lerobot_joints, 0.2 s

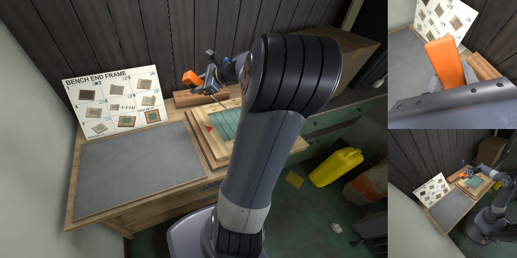R joints 28 22 88 58 62 -120, 561 -81 281, 60 52 -60, 79 -52 34, 42. Torso joints 507. Base. Head -20 49. Camera 14 126 680, 62 -23 -75, -35 -94 0
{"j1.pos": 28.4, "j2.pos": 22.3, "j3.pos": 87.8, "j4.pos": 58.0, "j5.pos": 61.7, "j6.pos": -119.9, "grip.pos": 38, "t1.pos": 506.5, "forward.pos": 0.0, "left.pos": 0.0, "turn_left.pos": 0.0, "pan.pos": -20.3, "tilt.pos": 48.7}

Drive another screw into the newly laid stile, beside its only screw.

{"j1.pos": 26.7, "j2.pos": 18.4, "j3.pos": 95.6, "j4.pos": 49.1, "j5.pos": 58.8, "j6.pos": -123.5, "grip.pos": 29, "t1.pos": 506.6, "forward.pos": 0.0, "left.pos": -0.1, "turn_left.pos": 0.0, "pan.pos": -20.2, "tilt.pos": 48.6}
